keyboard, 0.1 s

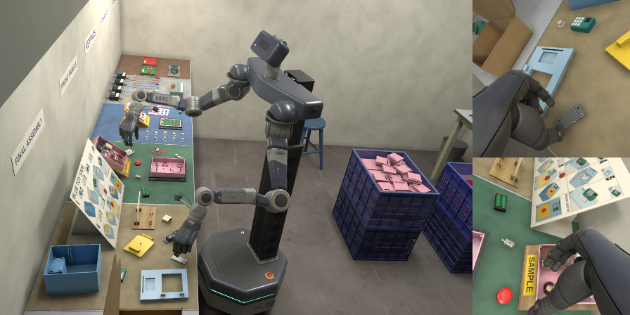R -385 1107 1789, 0 100 0, -26 0 -97, 57, tips 15 -10 124, 21 62 126, 4 62 126, -10 40 66, -21 38 62. L -66 1198 1177, -1 100 0, 47 0 88, 20, tips 14 -22 124, 15 -71 126, 6 -44 74, -10 -40 66, -22 -39 60. Base. Camera 1255, 7 53 84, 99 -13 0

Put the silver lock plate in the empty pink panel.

L> a1 f3 q1 x1
